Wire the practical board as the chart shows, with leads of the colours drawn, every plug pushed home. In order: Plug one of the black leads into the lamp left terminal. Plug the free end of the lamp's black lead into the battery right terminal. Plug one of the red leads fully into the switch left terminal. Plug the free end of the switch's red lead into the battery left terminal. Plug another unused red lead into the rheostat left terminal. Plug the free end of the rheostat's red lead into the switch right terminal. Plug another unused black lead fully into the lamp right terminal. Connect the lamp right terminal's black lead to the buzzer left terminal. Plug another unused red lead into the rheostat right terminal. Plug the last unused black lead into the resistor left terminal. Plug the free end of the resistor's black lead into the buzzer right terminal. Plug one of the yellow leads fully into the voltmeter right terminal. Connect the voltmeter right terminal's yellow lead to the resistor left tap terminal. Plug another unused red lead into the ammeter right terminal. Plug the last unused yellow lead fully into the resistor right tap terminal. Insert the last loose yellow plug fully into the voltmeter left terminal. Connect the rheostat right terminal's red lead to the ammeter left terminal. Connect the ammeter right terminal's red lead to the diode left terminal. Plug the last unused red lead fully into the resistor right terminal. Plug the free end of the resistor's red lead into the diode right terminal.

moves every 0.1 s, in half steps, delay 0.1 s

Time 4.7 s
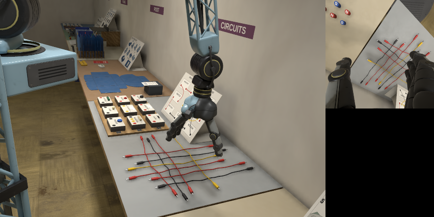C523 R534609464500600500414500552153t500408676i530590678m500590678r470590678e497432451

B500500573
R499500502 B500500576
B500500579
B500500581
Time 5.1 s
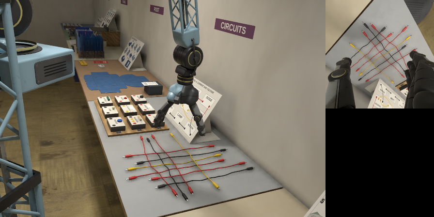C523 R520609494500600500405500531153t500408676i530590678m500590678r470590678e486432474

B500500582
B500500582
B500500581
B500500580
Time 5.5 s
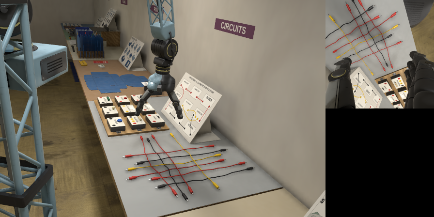C523 R497609522500600500400500508153t500408676i530590678m500590678r470590678e469432495

B500500578
B500500576
B500500573
B500500569
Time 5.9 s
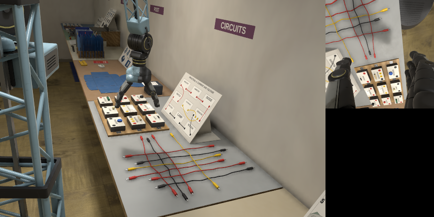C523 R471609543500600500401500485153t500408676i530590678m500590678r470590678e450432510

B500500564
R501500498 B500500559
B500500554
B500500548
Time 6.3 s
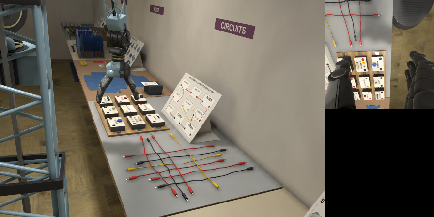C523 R447609555500600500405500468153t500408676i530590678m500590678r470590678e432432518

B500500541
R501500498 B500500534
B500500527
B500500520
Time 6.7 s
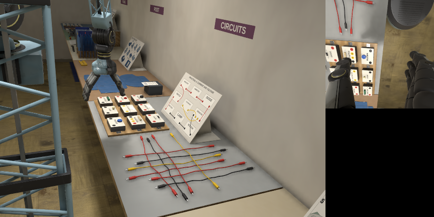C523 R432609559500600500409501458153t500408676i530590678m500590678r470590678e421432522

B500500513
R503500500
B504500501
B512500499
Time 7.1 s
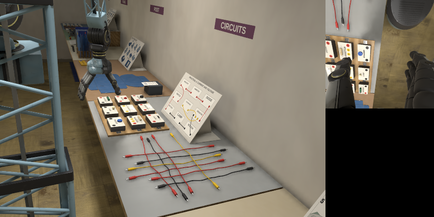C523 R429609561500600501410500456153t500408676i530590678m500590678r470590678e419432523

B521500499
B530500499
R499500502 B538500499
B546500499
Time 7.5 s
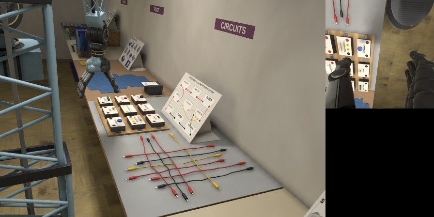C523 R424609571500600501410500456153t500408676i530590678m500590678r470590678e414432534

B552500499
B558500500
B563500500
B568500499
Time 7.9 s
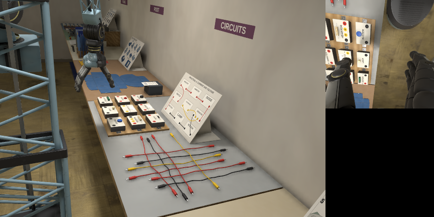C523 R414609593500600501410500457153t500408676i530590678m500590678r470590678e404432555

B571500499
B572500499
B572500499
B572500499
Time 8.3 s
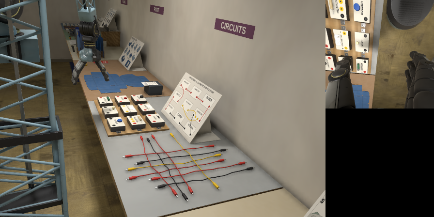C523 R402609620500600500410500457153t500408676i530590678m500590678r470590678e391432582

B571500500
B568500500
B564500500
B559500499
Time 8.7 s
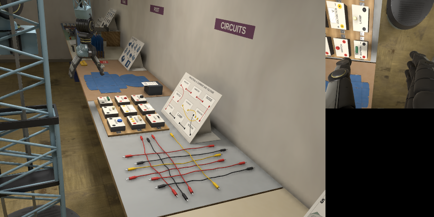C523 R389609646500600500410500457153t500408676i530590678m500590678r470590678e379432608

B553500499
B547500500
B539500500
B531500500
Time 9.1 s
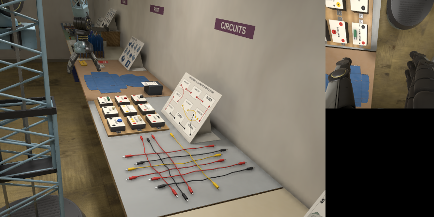C523 R381610664500600500410500457153t500408676i530590678m500590678r470590678e370432626

B522500500
B513500500
B505500499
B501500495
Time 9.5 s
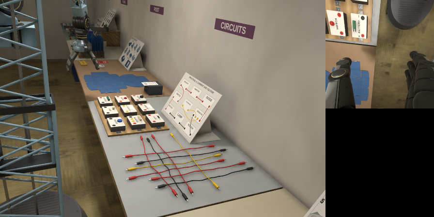C523 R378609670500600500410500457153t500408676i530590678m500590678r470590678e368432632

B499500487
B499500479
B500500471
R501500498 B500500463
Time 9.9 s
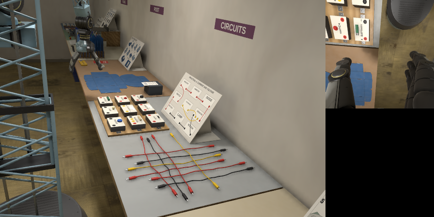C523 R386609667500600500407500462153t500408676i530590678m500590678r470590678e373432630

B500500455
R503500500 B500500449
B500500443
R501500498 B500500437
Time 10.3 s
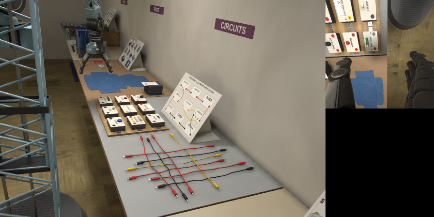C523 R407609659500600500403500476153t500408676i530590678m500590678r470590678e389432624

B500500432
B500500428
B500500425
B500500422
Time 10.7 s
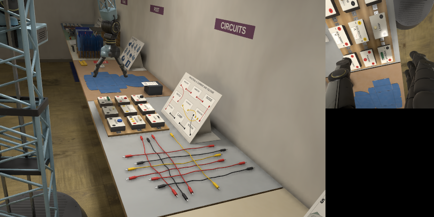C523 R433609642500600500400500497153t500408676i530590678m500590678r470590678e408432612

B500500420
B500500419
B500500419
B500500420
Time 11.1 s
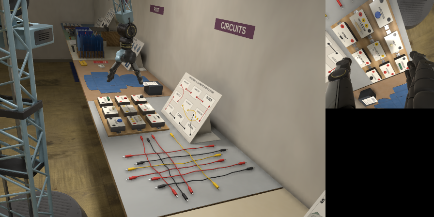C523 R458609617500600500402500520153t500408676i530590678m500590678r470590678e427432593

B500500422
B500500424
B500500427
B500500432
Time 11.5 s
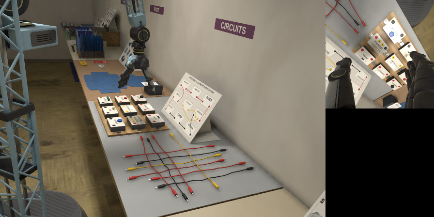C523 R476609588500600500409500542153t500408676i530590678m500590678r470590678e440432572

B500500437
B500500442
B500500448
B500500455
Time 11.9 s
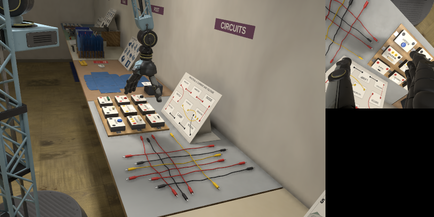C523 R485609564500600500418500557153t500408676i530590678m500590678r470590678e447432554

B500500463
R500500503 B500500470
B500500478
B500500486
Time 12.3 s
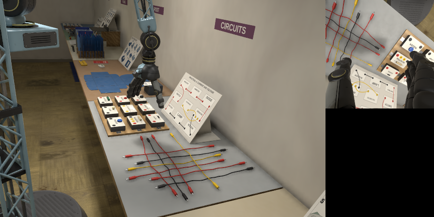C523 R488610551500600500423500564153t500408676i530590678m500590678r470590678e449432544

R497498503
hold
hold
hold
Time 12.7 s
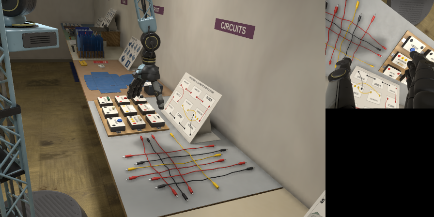C523 R488609550501600500424500565153t500408676i530590678m500590678r470590678e449432543

hold
Ri500502499r500502499
Ri500511495r500511495
Ri500517491r500517491
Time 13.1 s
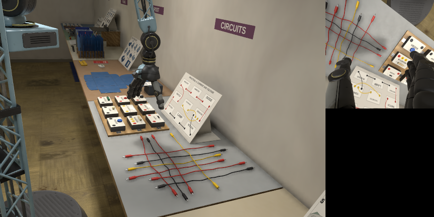C523 R488609550501600500424500565153t500408676i530593677m500590678r470593677e449432544

Ri500523487r500523487
Ri500521487r500521487
Ri500518487r500518487
hold
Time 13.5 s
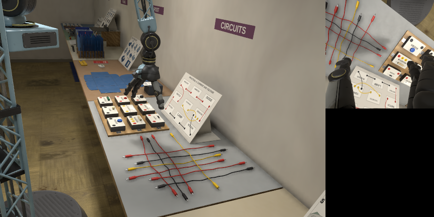C523 R488609550500600500424500565153t500407676i530620661m500590678r470620661e449432544

hold
Ri500504496r500504496
R501504493500502503500t500504500i500503497m500497500r500503497
R503514484498502509500t500507500m500493500
R507530469494504516500t500509500m500491500
R511548455492508525500t500510500m500490500
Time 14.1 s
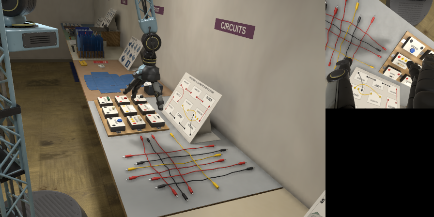C523 R488611547496600499424498565149t500413676i530621661m500585679r470621661e452436542

R516560443489510532500t500510499i500504496m500490499r500504496
R516566433486512535500t500508499m500489499
R516570433485512537500t500507500m500490500
R515568435481510536500t500506500m500490500
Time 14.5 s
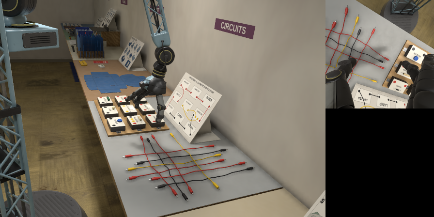C523 R490624535473596493432486572124t500424676i530620661m500571678r470620661e464456539

R515564437479508535500t500507500m500489500
R516562440479508532500t500507500m500488500
R513560443479508529500t500508499m500489500
R512556445477508528500t500508499m500489500e526628490
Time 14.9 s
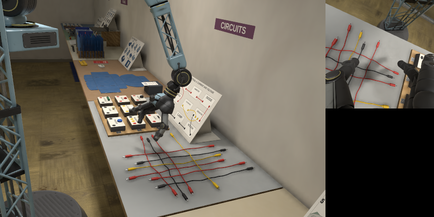C523 R493637521449584483441480579104t500431676i530620661m500558678r470620661e472482540

R512554451477506528500t500509500m500489498e519632474
R510556454480506525500t500509500m500488493
R509558458481506520500t500509500m500488488
R505556465482504516500t500510500m500489485e497620487
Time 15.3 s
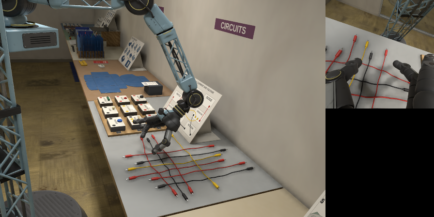C523 R495648510432569475450481584079t500441676i530620661m500543673r470620661e475510536

R503554474487502513500t500509500m500490489
R502546481491502508500t500510496m500491494
R502532491t500511490m500490498
R500516500t500511486m500494500
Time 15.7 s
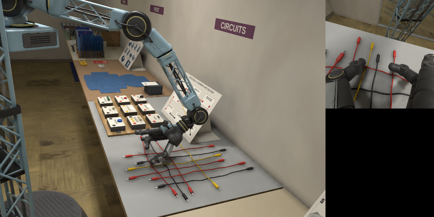C523 R496658505426561471454485587055t500452674i530620661m500530660r470620661e473529534

R499506502t500510486m500495500
Rt500510490m500496500
Rt500508495
Rt500507499
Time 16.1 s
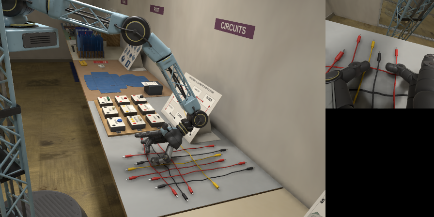C523 R496660505426561471453485587034t500466658i530620661m500523660r470620661e473529534

Rt500506501
Rt500506501
R497502500t500505500m500498500
R491504495500502500500t500505500
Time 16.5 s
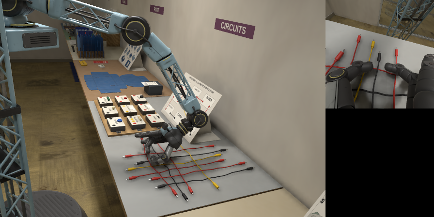C523 R496660505426561471453485587026t500473658i530620661m500522660r470620661e473529534

R481510492500506500500t500501499m500497499r500504496
R472516487500508500500t500505497i500502499m500489495r500502499
R467520486500508500500t500502500i500505496m500501500r500505496
R469522487500508500500t500503499i500503497m500497499r500504497
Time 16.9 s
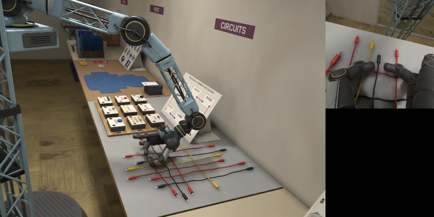C523 R491662503425561474457485589015t500477657i530621661m500515658r470620661e473529531

R476524491t500500501i500503497m500505502r500503497
R485524496
R494520498500502500500t500499501r500502498
R497516500m500502501r500503497
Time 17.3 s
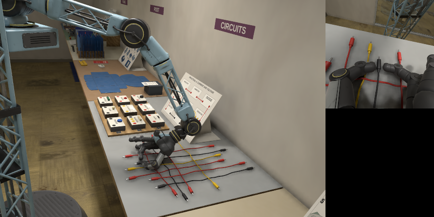C523 R487667502424561476459485590017t500479657i530624657m500519659r470622660e473532529

Rr500503497
Rt500497502r500503497
Rt500497503
Rt500496503r500503496
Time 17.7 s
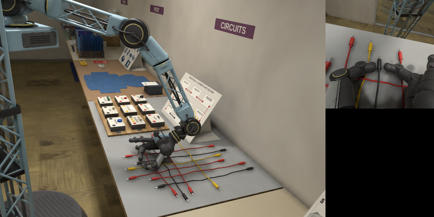C523 R488667502425562476460486590018t500479656i530624657m500520660r470623659e473531529

hold
Rt500495503r500504496
Rt500495504r500504495
Rt500494504r500504495
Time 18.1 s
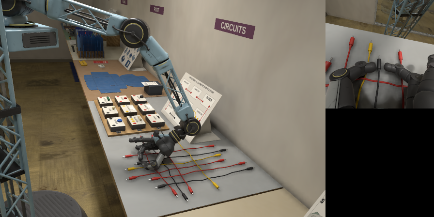C523 R488667502425562476460486590018t500479656i530624657m500520660r470623659e473531529

Rr500505494
Rt500494504r500505494
Rt500493504r500505493
Rt500493505r500505493
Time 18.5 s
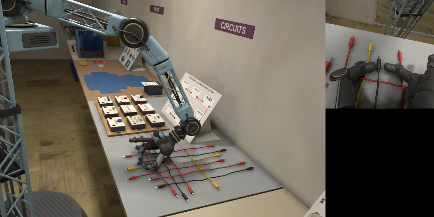C523 R488667502425562476460486590018t500479657i530624657m500520660r470623659e473531529

Rr500505493
R497516500t500492505r500506492
Rt500501502m500497500r500503497
Rt500504501m500495500r500502498
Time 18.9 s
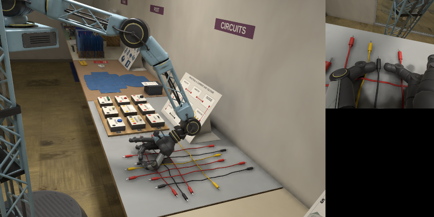C523 R488667502425562476460486591018t500479657i530624657m500520660r470624658e473531529

Rr500501499
Rt500503501m500495500
Rt500503501m500495500
R495514506t500503501m500495500
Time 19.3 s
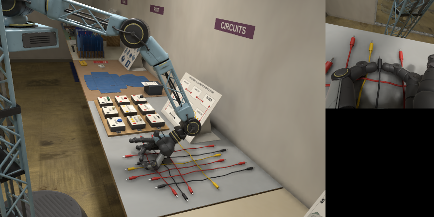C523 R488667501425562476460487591010t500482657i530624657m500515660r470624657e473531529

Rt500503501m500495500
Rt500504501m500499500
Rt500502500m500496498
Rt500508496i500495505m500486492r500497502
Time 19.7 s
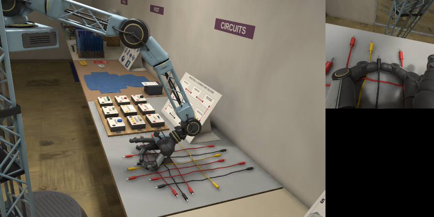C523 R488667501425562476460486591005t500483658i530624657m500512661r470624657e473532529

Rt500514492i500493506m500477485r500493506
Rt500516491i500493506m500475483r500490508
Ri500492506r500489509
Ri500492506m500474482r500489509
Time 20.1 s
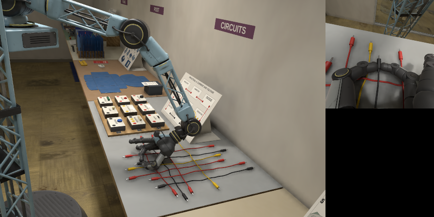C523 R488667502425562477460485591005t500483657i530618663m500511660r470621660e473532529

R493516502t500517490i500492506r500489509
Ri500492505r500489508
Ri500492505
R494512501
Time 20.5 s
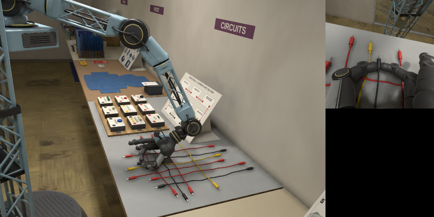C523 R488667502425562478461485591004t500483658i530608670m500511661r470619662e473532528

R494504501i500493504r500492506
R497486503497498500500
R503460503497498497500
R515430507497496495500t500517490i500497501m500473481r500492506
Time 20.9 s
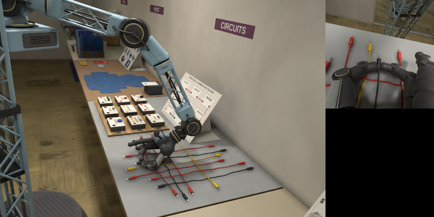C523 R488665502425562477460485590004t500483658i530601674m500511661r470614666e473526529

R527404512498496490500m500475482r500492505
R541390516499496486500i500497501m500474482r500494504
R550384518497496482500i500497501m500473480r500498501
R555384522495494481500i500497501r500498501
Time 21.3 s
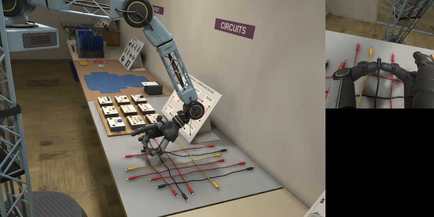C523 R494645504431568474456490589004t500484658i530597675m500511661r470606672e475501533

R558386524497492479500t500514491i500496501m500477484r500497501
R558384524498494480500t500511493i500495502m500482488r500495503
R553380520497496482500t500508495m500486491r500494503
R552378519498496483500i500499501
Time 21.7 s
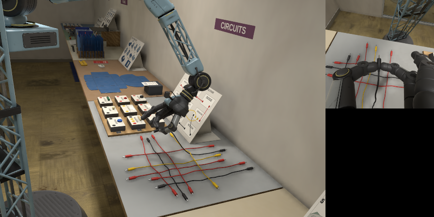C523 R506620509444577469451499587004t500484658i530592677m500511661r470602673e471476539

R549380519498494483500i500502500r500498501e467402524
R547378518498494483500i500502499r500498500e464406525
R547378518498496483500
R548378517500496484500
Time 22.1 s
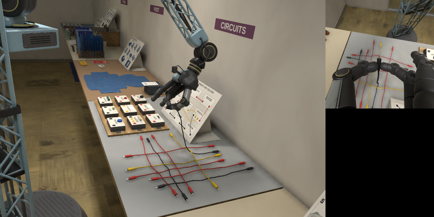C523 R517595513456583466448507585004t500484658i530593677m500511661r470597675e463456543

R547380518500496484500i500501499r500498501
R547380518500496484500
R544380518500496484500
R532384518501496483500
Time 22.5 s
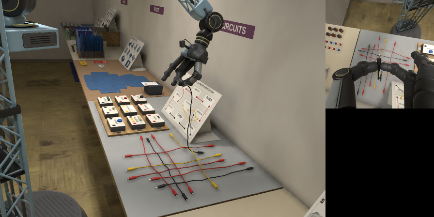C523 R527569516467588465447513584004t500484658i530593676m500511661r470595676e455440545

R509394518501496483500
R474414515502494481500e428410518
R439438512502494481500e412404541
R430460510503496484500t500509495i500501500m500485491e416420548
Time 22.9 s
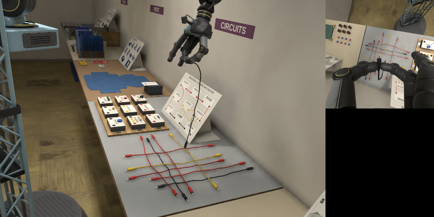C523 R527549520481592466446519582004t500484658i530594676m500511661r470595676e440422549

R456480506t500511494m500482489e451458527
R487496500501500498500r500499500e485488509
Rt500510494i500499501m500485490e502502501
Rt500509495m500486491
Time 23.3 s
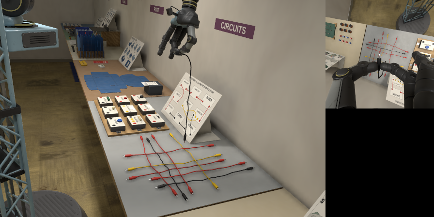C523 R519546521486593467446521582004t500484659i530595676m500511661r470594676e433416553

hold
hold
R502500501
R502500501
